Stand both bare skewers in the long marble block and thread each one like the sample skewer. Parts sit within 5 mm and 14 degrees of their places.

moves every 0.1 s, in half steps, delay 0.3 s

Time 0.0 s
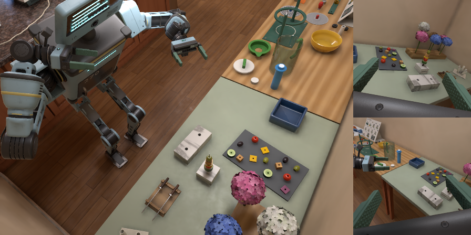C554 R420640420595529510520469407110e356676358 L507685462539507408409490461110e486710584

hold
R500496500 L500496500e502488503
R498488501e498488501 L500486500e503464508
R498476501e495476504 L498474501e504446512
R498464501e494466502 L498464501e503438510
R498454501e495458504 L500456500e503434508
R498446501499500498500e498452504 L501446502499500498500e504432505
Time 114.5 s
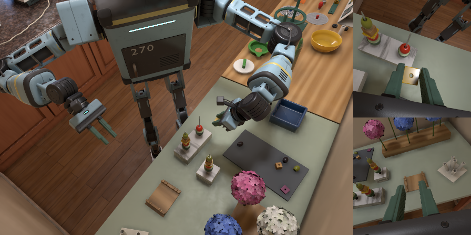C554 R436671357564557449438501422024e331650416 L523701393454581535554494584027e586648440

L488496500498504499500
hold
hold
hold
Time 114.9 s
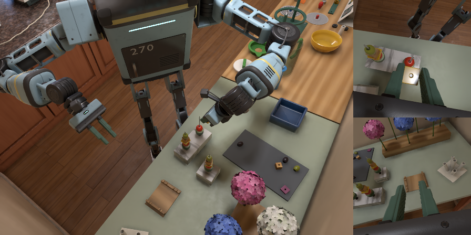C554 R436671357564557449438501422024e331650416 L514697393460585535564499576027e583645436

L486496515499500502500
L474494528
L473496526
L480502518
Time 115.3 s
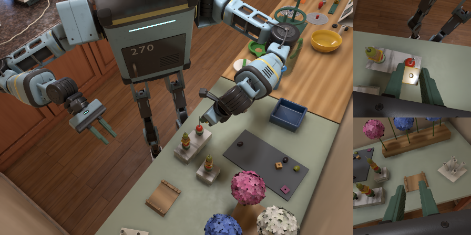C554 R436671357564557449438501422024e331650416 L513697394460585534565499576027e583644435

L489512510
L496518502
L499520502
L500522500
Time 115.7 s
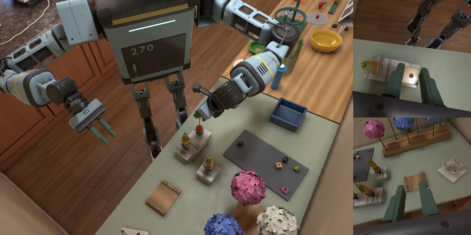C554 R436671357564557449438501422024e331650416 L508697399460585534565500576027e583645436

L500530500
L500540500
L500554500
L500560500
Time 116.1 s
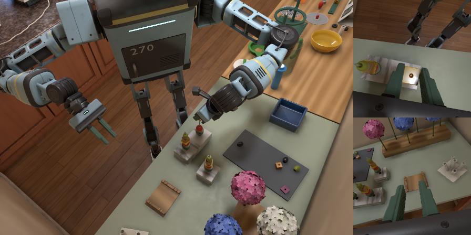C554 R436671357564557449438501422024e331650416 L507701399460585534565500576027e583647436

L500550500
L500532500498500499512e498508499
L500516500
hold
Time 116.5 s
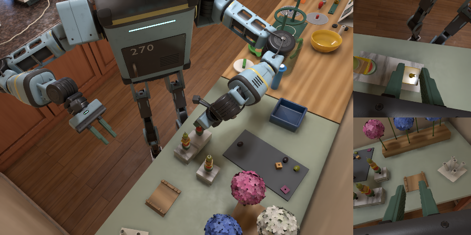C554 R436671357564557449438501422024e331650416 L507713399460585535565500576027e582653436

hold
hold
hold
L518492485500502500500
